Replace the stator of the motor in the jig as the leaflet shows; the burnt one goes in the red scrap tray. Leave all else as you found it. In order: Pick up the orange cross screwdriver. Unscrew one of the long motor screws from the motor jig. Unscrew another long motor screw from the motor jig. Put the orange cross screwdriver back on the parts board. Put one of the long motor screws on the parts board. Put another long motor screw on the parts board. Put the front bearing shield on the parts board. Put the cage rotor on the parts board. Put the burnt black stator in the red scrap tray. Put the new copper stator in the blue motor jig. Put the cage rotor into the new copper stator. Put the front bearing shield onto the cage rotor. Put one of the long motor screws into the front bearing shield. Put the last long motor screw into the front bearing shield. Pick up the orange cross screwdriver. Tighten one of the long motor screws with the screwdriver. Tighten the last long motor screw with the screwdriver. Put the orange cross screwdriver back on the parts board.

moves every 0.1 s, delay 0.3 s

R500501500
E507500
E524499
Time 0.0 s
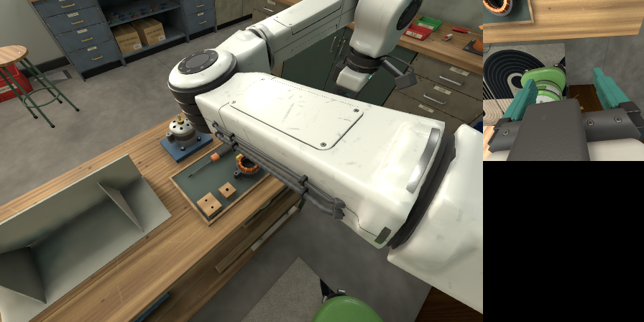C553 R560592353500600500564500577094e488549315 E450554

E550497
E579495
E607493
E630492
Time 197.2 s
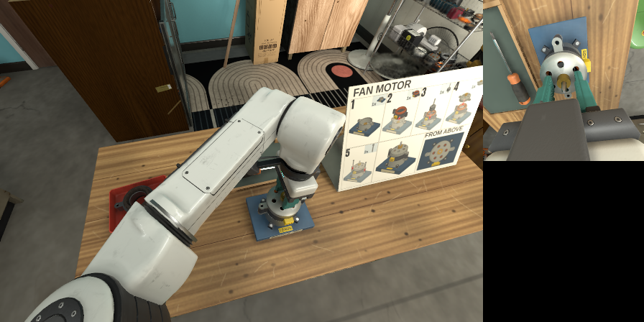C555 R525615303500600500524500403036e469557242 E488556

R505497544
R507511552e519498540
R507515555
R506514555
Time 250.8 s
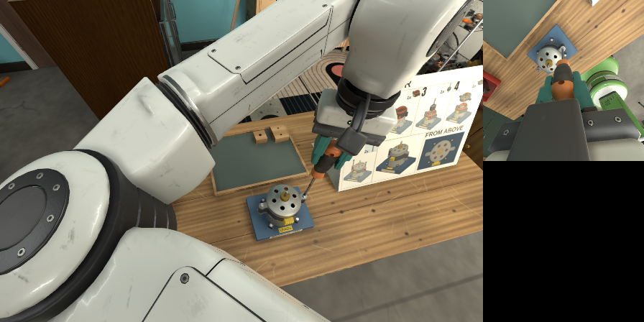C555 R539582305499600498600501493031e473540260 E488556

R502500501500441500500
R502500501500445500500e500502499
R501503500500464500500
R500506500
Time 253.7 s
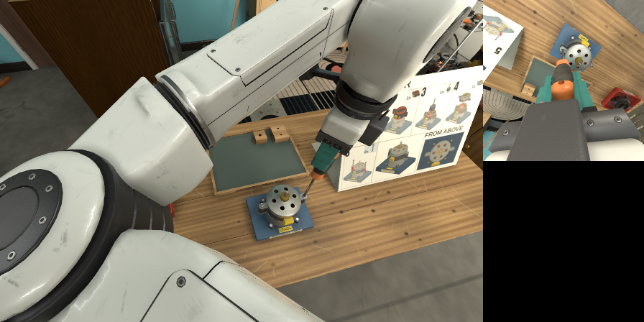C555 R538582307498600502432500426031e472538260 E488556

R502504500500557499500
R501501500500537500500
R501498500500511500500e500506500
R499497500500480500500
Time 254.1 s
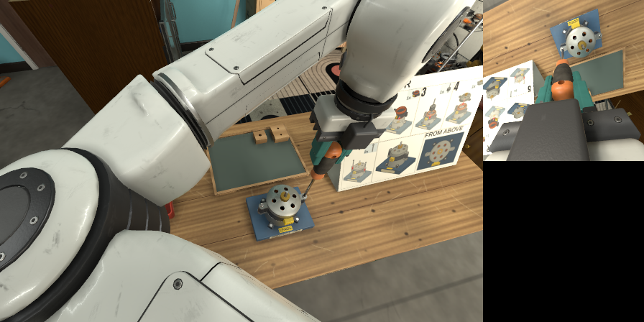C555 R539582307500600503401500513031e472537259 E488556

R498498500500456500500
R498499500500443500500e498494499
R498499500500441500500
R498499499500441500500
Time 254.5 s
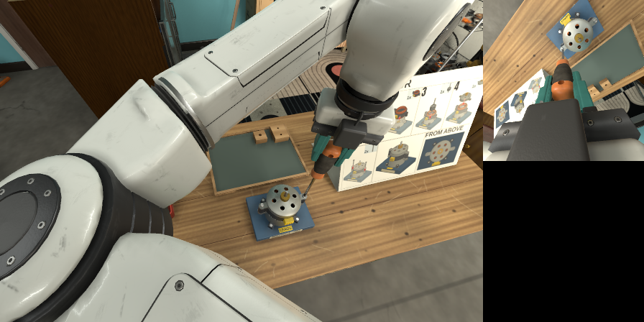C555 R539581307501600502402500522031e472539259 E488556

R499500498500441500500e501501501
R499500498500441500500
R499499498500441500500
R500500498500440500500e502504502
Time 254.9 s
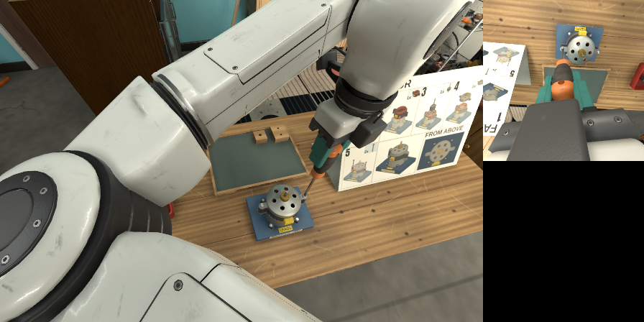C555 R538581307499600502418500442031e472538259 E488556

R500499498500441500500e500493501
R501500498500441500500
R501500498500441500500e500498501
R502500498499441500500
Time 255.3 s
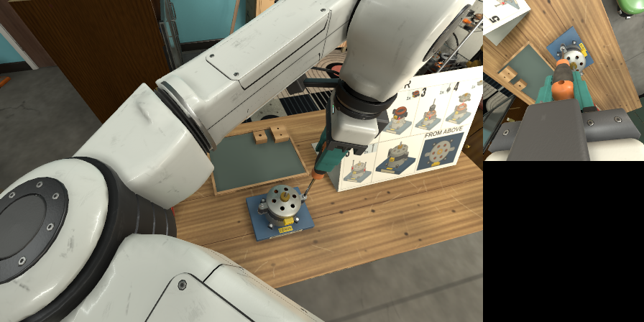C555 R538582306498600501501501400031e473539260 E488556

R501499498500441500500
R502499498500440500500e499499499
R502499499500440500500e499495499
R502500500500441500500e500496500
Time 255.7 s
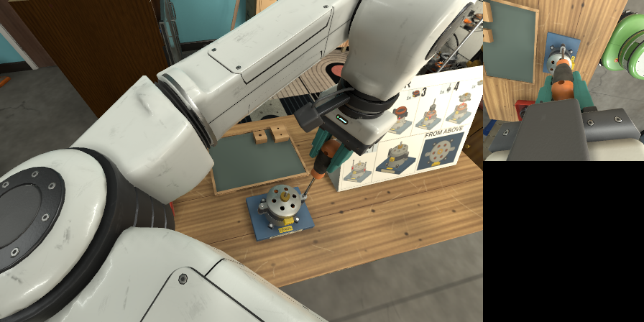C555 R538582305498600498576500435031e473539260 E488556

R502501500500441500500
R502500500500441500500e499502499
R502499501500441500500
R502499501500441500500
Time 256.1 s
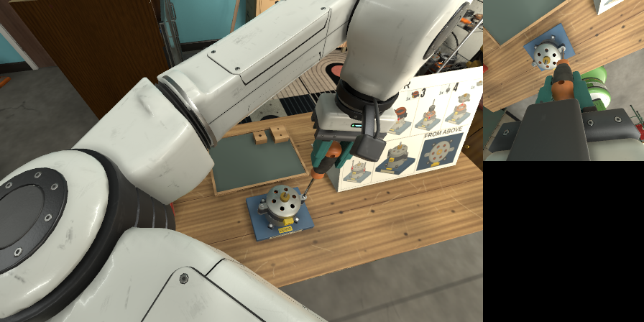C555 R539582305500600498600501504031e473538260 E488556

R502500501500444500500e498495498
R501503501501464500500
R500505500
R500505500500498500500
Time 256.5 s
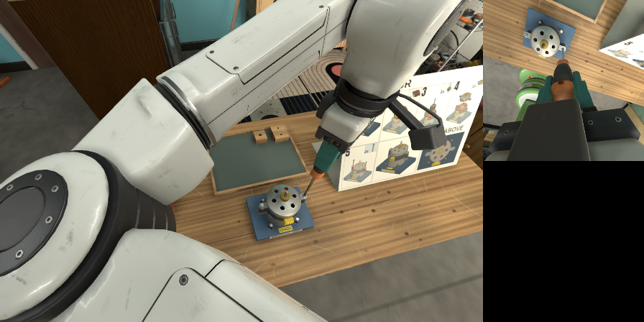C555 R540581305502600498562501578031e473539260 E488556

hold
hold
hold
R500504499500523500500
